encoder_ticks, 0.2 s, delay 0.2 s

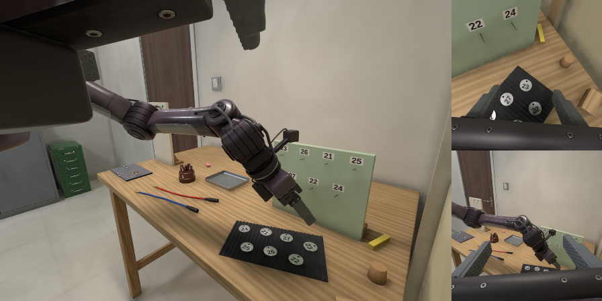R joints -8 63 26 115 -51 46 -127, 461 -231 407, 32 95 -7, 94 -31 12, 110. L joints 55 7 -56 63 -41 -65 -83, 692 11 122, 61 7 -79, 11 -99 0, 80. Torso joints 768. Camera 486 -382 377, 12 96 -27, 99 -13 -3
1962,2766,2339,3353,1464,2566,605,110,2677,2133,1407,2765,1580,1314,1102,80,768

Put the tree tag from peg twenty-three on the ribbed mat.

1963,2767,2337,3353,1465,2565,606,110,2672,2148,1404,2813,1576,1287,1118,80,768
